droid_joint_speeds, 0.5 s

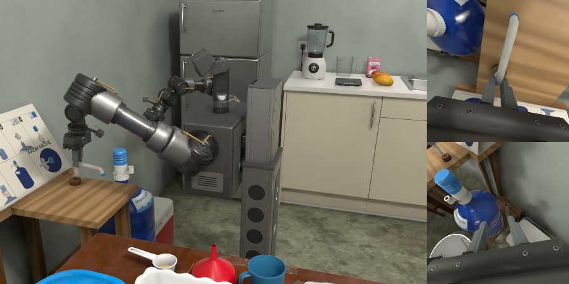R joints 107 67 -94 126 -51 7 -79, 506 -250 852, 40 58 -71, 83 -56 0, 41. L joints 128 23 -119 100 -70 26 -15, 551 201 865, 12 0 -99, -1 100 0, 13. Torso joints 486. Base. Camera -359 1429 1458, 28 -90 -33, -96 -29 1

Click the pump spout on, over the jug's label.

[0.00, 0.00, 0.00, 0.00, 0.00, 0.00, 0.00, 0.63, 0.02, -0.20, 0.31, 0.30, -0.03, 0.10, 0.56, 0.93, 0.000, 0.000, 0.000, 0.000]
